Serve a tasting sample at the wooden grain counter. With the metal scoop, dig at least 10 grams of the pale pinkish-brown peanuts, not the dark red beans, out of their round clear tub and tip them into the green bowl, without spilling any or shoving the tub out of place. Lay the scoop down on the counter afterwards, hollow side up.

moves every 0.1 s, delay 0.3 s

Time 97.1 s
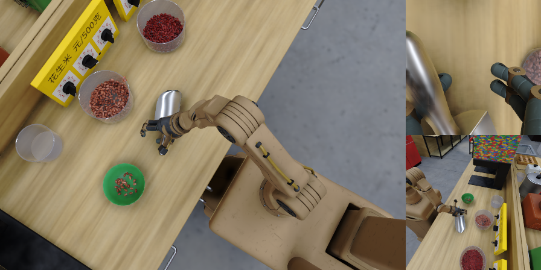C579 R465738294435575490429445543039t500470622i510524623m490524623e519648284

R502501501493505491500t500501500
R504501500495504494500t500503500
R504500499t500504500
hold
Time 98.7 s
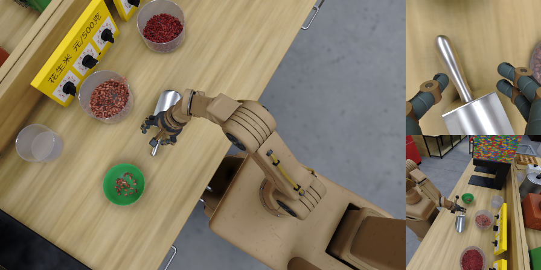C579 R468727293449584483426467559047t500469622i510530623m490530623e523640279

R494495516500512499500
R495500520503513499500
R495503523507513500500
R495504526510513500500
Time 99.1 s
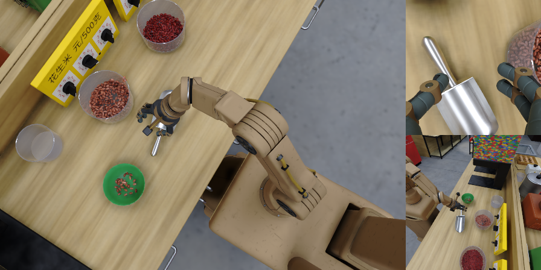C579 R467717298449585487432469566047t500469622i510530623m490530623e527636277

R496504529512512501500
R495502531514511502500
R495500532516510502500
R495499532517509502500
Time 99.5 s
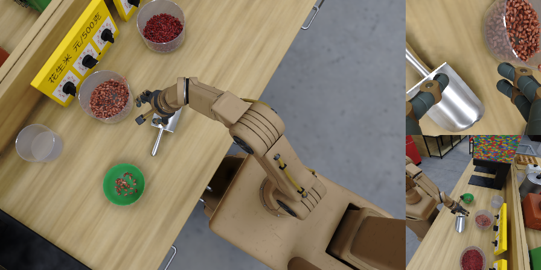C579 R465718311448585509447460575047t500469622i510530623m490530623e525637277

R495497531518509503500
R494495528519507504500
R493494525518505504500
R492493522517504505500
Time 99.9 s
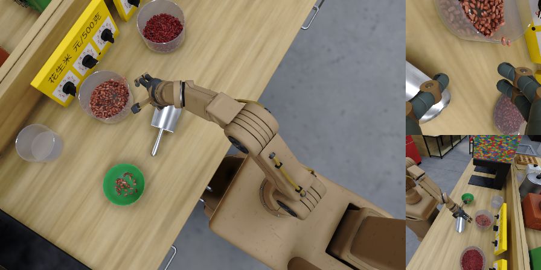C579 R463717325449578537459441569047t500469622i510530623m490530623e523639278

R491493518517502505500
R491494513515501504500
R491496510513500503500
R492500507511500502500
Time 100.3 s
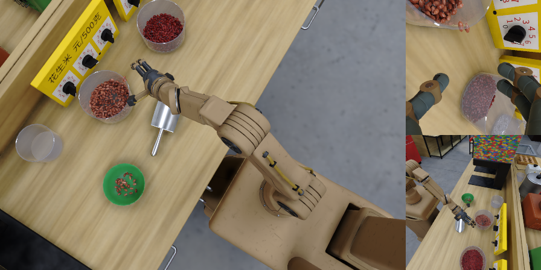C579 R459714335448563558467423554047t500469622i510530623m490530623e520642278

R493505503508499502500
R494510500504499501500
R493513499502499499500
R489514501
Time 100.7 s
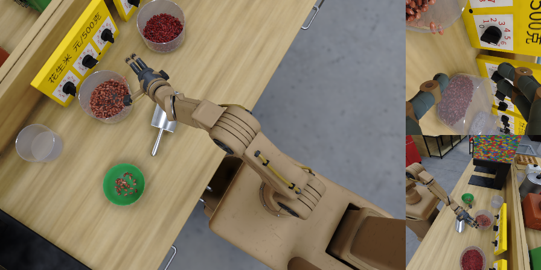C579 R456714338445551567469414540047t500469622i510530623m490530623e516646279

R486514505
R483515507
R483514507
R489508504
